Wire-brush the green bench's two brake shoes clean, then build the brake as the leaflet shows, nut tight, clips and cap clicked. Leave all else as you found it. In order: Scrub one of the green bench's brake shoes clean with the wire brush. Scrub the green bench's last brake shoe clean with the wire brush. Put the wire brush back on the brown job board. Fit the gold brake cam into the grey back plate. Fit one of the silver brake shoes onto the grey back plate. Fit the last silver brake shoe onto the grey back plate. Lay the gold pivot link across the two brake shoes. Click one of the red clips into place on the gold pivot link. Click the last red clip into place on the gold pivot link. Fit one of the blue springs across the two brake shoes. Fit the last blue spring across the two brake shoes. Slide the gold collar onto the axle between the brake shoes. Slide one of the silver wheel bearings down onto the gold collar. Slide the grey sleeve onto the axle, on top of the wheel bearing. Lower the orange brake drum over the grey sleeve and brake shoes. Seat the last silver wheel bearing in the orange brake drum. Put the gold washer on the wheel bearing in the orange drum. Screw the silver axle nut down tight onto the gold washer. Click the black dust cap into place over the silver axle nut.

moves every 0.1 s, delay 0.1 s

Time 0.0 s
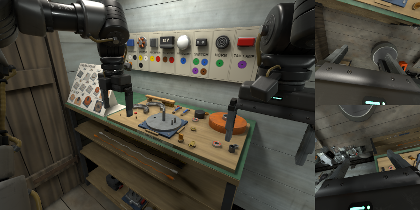C521 R554552315500600500419500559110e561481241 L467556374500600500581500441110e429488322 E536522

hold
E491505
E467517
E434535
E401552
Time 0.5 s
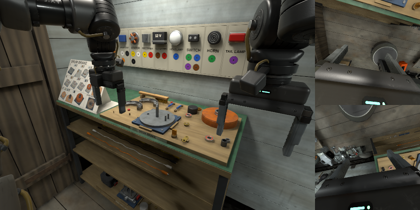C523 R547551319500600500415500553110e559480245 L456555371500600500585500447110e422487316 E532524

E377565
E366571
E370569
E389558
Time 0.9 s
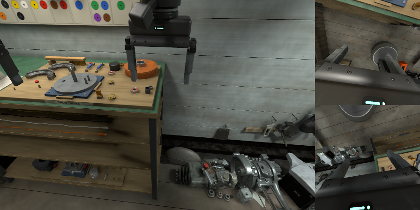C539 R496545331500600500400500504110e543475273 L391550331500600500600500496110e388481266 E502540

E419542
hold
hold
hold
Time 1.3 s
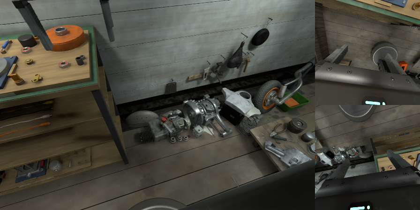C549 R462541325500600500405500470110e526471286 L364546290500600500595500530110e383477228 E483550

hold
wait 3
R500499500 L500499500
R500497500e500497500 L500497500e500497500
R500492500e500492500 L500492500e500492500
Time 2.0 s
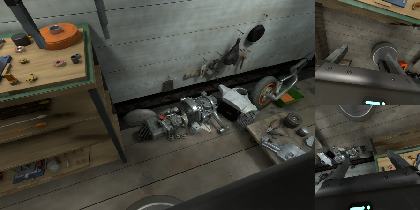C550 R461541325500600500405500469110e526471286 L363546288500600500595500531110e383477226 E482550

R501488500e500487500 L501488500e500488500
R501484500e500483500 L501484500e499484500
R500480500e500480500 L500480500e500480500
R500476500e500478500 L500476500e502477500
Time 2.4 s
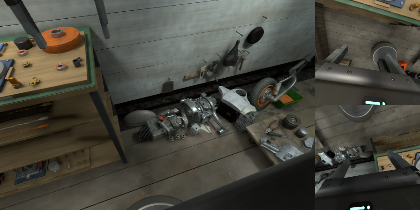C550 R461541325500600500405500469110e526471286 L363546288500600500595500531110e383477226 E482550

R500473499e500478498 L500472500e504476501
R500475500e500478499 L500475500e502478501
R501477500e500479499 L501477499e501478500
R500479500e500480500 L500479500e500479500
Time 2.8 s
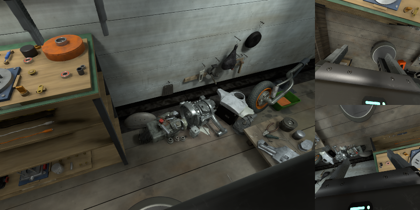C550 R461539325500600500405500469110e525471286 L363544288500600500595500531110e384476227 E482550

R500481500e500480500 L500481500e499480500
R500480500e500479500 L500480500e499480500
R501479500e500479500 L500479500e500479500
R500479500e500479500 L501479500e500479500
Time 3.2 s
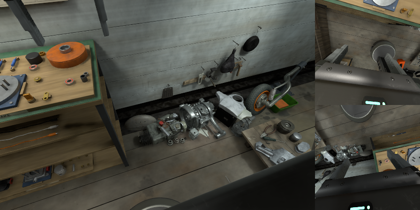C550 R461539325500600500405500469110e526471286 L363544288500600500595500531110e384476227 E482550

R500479500e500479500 L501478500e500479500
R500479500e500479500 L500479500e500479500
R500480500e500479501 L500480500e499479500
R500479500e500478500 L500479500e500479500
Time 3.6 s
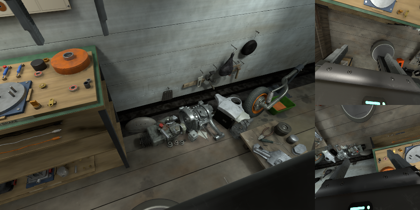C550 R461539325500600500405500469110e526471286 L363544288500600500595500531110e384476227 E482550

R501479500e500479500 L500479500e499479500
R501478500e500478500 L500478500e500478500
R500478500e500479500 L501478499e500478499
R500478500e500479500 L501478500e501479500
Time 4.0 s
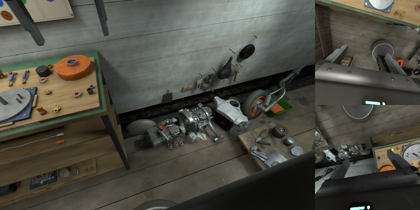C550 R461540325500600500405500469110e526471286 L363544288500600500595500531110e384477227 E482550

R500480499e500479500 L500480500e499480500
R500479500e500479500 L500479500e500479500
R500479500e500479500 L500479500e500479500
R501479500e500479500 L500479500e500479500
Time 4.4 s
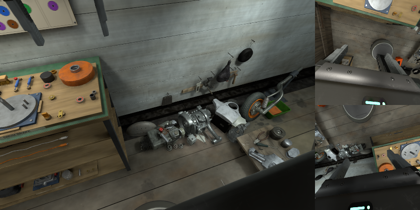C550 R461539325500600500405500469110e526471286 L363544288500600500595500531110e384476227 E482550

R501480500e500479501 L500480500e499479500
R500479500e500478501 L500479500e499479500
R500478500e500478500 L500478500e500478500
R500479500e500478500 L501479500e500478499
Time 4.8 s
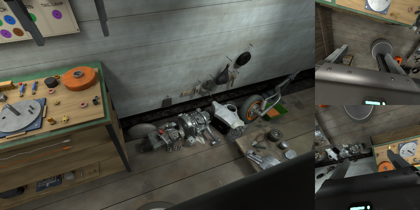C550 R461540325500600500405500469110e526471286 L363544288500600500595500531110e384477227 E482550

R501482500e500479501 L501482500e498480499
R501486500e500481502 L500486499e496484499
R500491500e500488502 L500490500e497489499
R499496500
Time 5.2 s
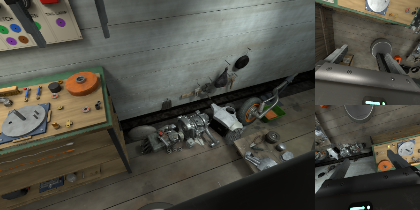C550 R461541325500600500405500469110e526471286 L363546288500600500595500531110e383477227 E482550

R500498500
L500499500
hold
hold
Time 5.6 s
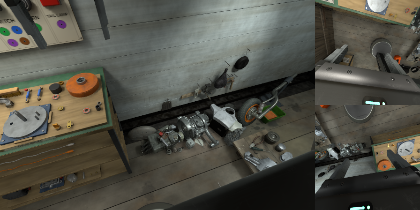C550 R461541325500600500405500469110e526471286 L363546288500600500595500531110e383477226 E482550

L509498500502504499500
L519496501503508498500
L528494500505513497500
L535492498506516497500
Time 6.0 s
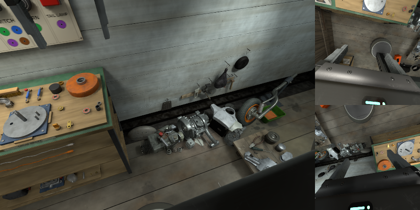C550 R461541325500600500405500469110e526471286 L367545288501600502597498526110e382477224 E482550

L537491496507517497500
L537490494507518498500
L536490492507518499500
L534490491507518500500
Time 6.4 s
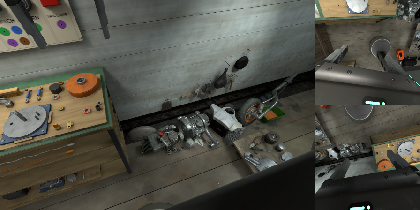C550 R461541325500600500405500469110e526471287 L382542287506599511600494501110e381478214 E482550

L528491491507515500500
L521493492505511500500
L513496494504507500500
L508498496502505500500
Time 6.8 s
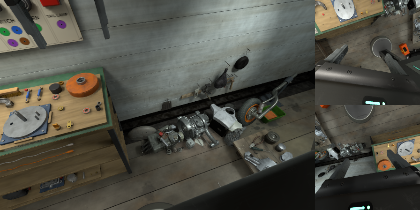C550 R461541325500600500405500469110e526471287 L394538283509598519597496478110e380479205 E482550

hold
hold
hold
hold
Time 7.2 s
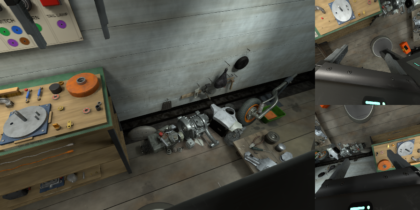C550 R461541325500600500405500469110e526471287 L396538282509597520596496474110e380480203 E482550

hold
B500500504
B500500512
B500500521
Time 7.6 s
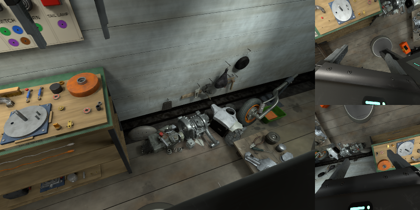C550 R461541325500600500405500469110e526471286 L396538282509598520596496474110e379480204 E482550

R499500499 B500500529
L499499498 B500500537
B500500545
B500500551
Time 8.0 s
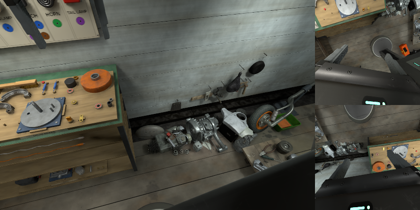C550 R461541325500600500405500469110e527471286 L396538282509598520596496474110e379480205 E482550

R500500499 B500500557
B500500563
R499499499 L500500499 B500500568
B500500573
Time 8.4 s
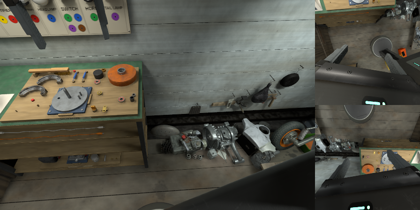C550 R461541324500600500405500469110e527471286 L396538282509598520596496474110e379480206 E482550

B500500575
B500500579
B500500580
R501500500 B500500582
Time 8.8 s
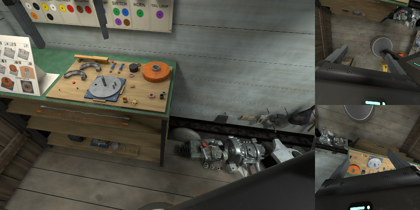C550 R461541324500600500405500469110e528471286 L396538282510598520596496474110e379480207 E482550

B500500580
B500500581
B500500580
B500500577
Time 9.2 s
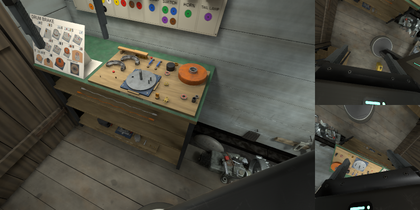C550 R461541324500600500405500469110e527471286 L396538282510598520596496474110e379480207 E482550

B500500573
B500500569
B500500564
R501500500 B500500557
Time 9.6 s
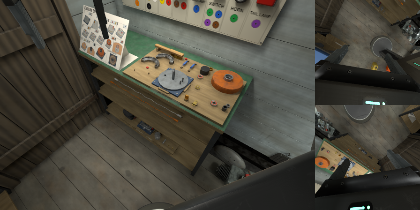C550 R461541324500600500405500469110e527471286 L396538282510597520596496474110e379480206 E482550

B500500552
B500500545
B500500538
R502500501 L501500501 B500500529
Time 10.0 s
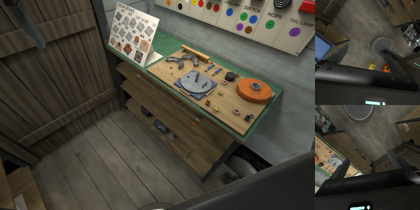C550 R461541324500600500405500469110e526471286 L396538282510597520596496474110e379480205 E482550

B500500521
B500500513
L502499502
B504500501
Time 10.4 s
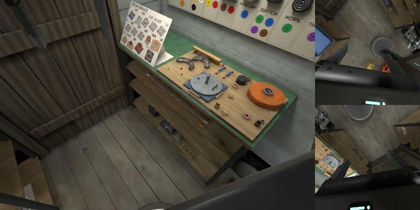C550 R461541325500600500405500469110e526471287 L396538282510597520596496474110e380480203 E482550

L501500500 B510500500
B517500500
R499501503 B524500499
L498501504500500500500 B530500499
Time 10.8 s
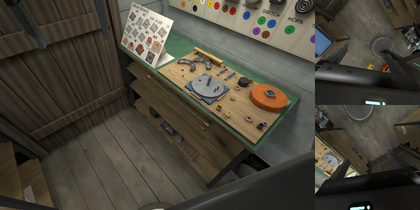C550 R461541325500600500405500469110e526471286 L396538282509597520596496474110e380480203 E482550

B537500500
B543500500
B548500500
B553500500
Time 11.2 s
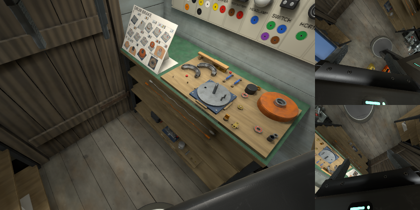C550 R461541325500600500405500469110e526471284 L396538282509597521596496474110e380480201 E482550

B558500500
B562500500
B565500500
B567500500
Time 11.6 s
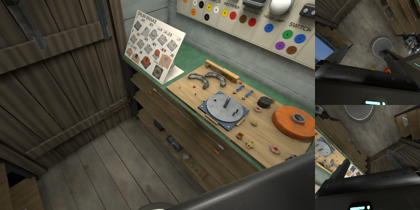C550 R461541325500600500405500469110e527471283 L396538282509597521596496474110e381480200 E482550

B570500500
B572500501
B572500501
L500500500 B572500500
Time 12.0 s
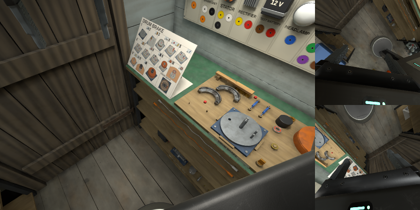C550 R461541325500600500405500469110e527471283 L396538282509597520596496474110e381480200 E482550

B570500500
B568500500
B566500500
B564500500
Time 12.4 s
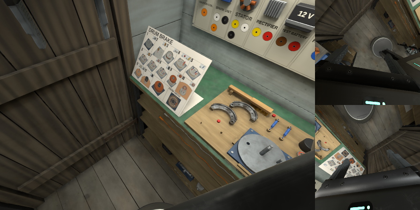C550 R461541325500600500405500469110e527471283 L396538282509597520596496474110e381480199 E482550

B561500500
B558500500
B553500500
B547500500
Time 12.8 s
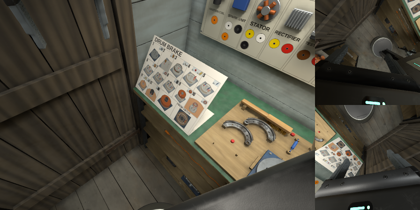C550 R461541324500600500405500469110e527471283 L396538282509597520596496474110e381480200 E482550

B542500500
B536500500
B529500500
B523500500
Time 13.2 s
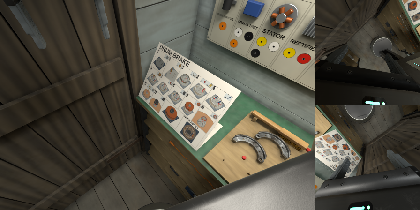C550 R461541325500600500405500469110e526471285 L396538282509597520596496474110e380480201 E482550

B516500500
B509500500
B503500499
B500500494
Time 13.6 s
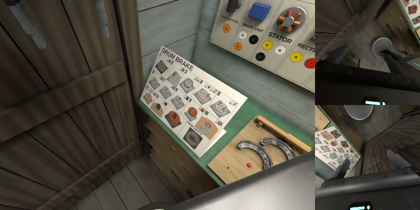C550 R461541324500600500405500469110e526471286 L396538282509598520596496474110e380480202 E482550

B500500485
B500500475
R501501503 L501501503 B500500466
R502501503 L502500503 B500500458
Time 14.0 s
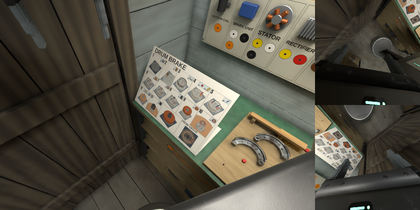C550 R461541325500600500405500469110e525471287 L396538282509597521596496474110e380480202 E482550

B500500451
L502499500 B500500444
B500500438
B500500432
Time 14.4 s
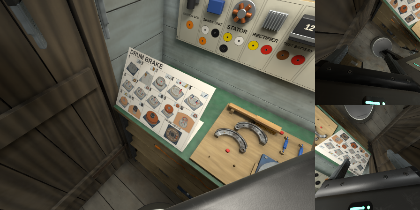C550 R461541325500600500405500469110e524471287 L396538282509597520596496474110e380480200 E482550

R501500501 B500500429
B500500425
B500500421
B500500421
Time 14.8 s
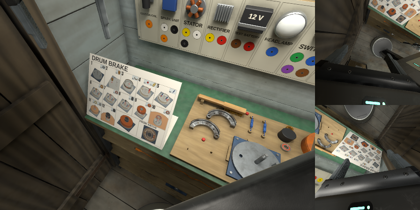C550 R462541325500600500405500469110e524471287 L396538282509597520596496474110e380480200 E482550

L501500500 B500500419
B500500419
B500500421
B500500423
